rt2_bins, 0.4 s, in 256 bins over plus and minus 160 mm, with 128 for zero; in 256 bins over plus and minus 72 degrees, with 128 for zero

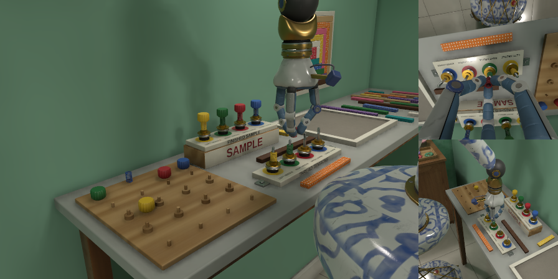R 426 -67 93, -1 0 -100, 46 89 0, 10, tips 0 -13 146, 11 6 147, -11 6 147. Base. Camera -80 468 314, 80 -51 -32, -54 -84 -4

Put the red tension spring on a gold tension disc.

0 139 91 128 127 129 140 255 128 128 128 128 128 128 128 128 128 128 128 128
